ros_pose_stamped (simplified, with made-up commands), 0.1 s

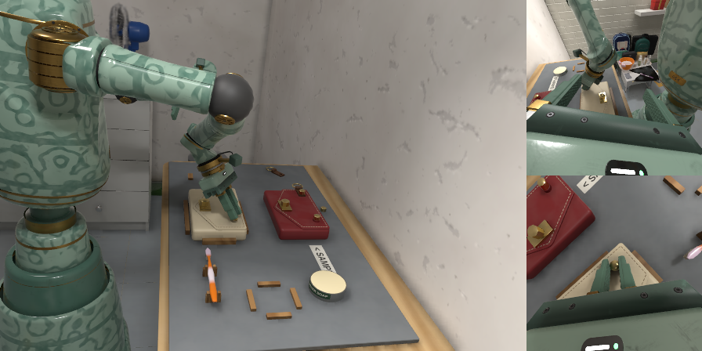R 447 -197 836, 42 -35 -83, -64 -77 0, 17. L 384 42 1030, -34 -89 -31, -87 42 -26, 110. Base. Camera 104 -1114 1396, 37 83 -41, 93 -35 12
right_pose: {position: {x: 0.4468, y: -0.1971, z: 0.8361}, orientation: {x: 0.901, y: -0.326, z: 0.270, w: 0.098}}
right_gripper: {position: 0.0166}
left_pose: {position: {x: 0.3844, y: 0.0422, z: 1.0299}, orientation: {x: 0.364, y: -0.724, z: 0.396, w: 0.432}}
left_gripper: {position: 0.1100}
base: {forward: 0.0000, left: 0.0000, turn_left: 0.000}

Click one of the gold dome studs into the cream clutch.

right_pose: {position: {x: 0.4474, y: -0.1968, z: 0.8339}, orientation: {x: 0.901, y: -0.326, z: 0.270, w: 0.097}}
right_gripper: {position: 0.0001}
left_pose: {position: {x: 0.3848, y: 0.0421, z: 1.0300}, orientation: {x: 0.364, y: -0.724, z: 0.396, w: 0.432}}
base: {forward: 0.0001, left: 0.0000, turn_left: 0.000}
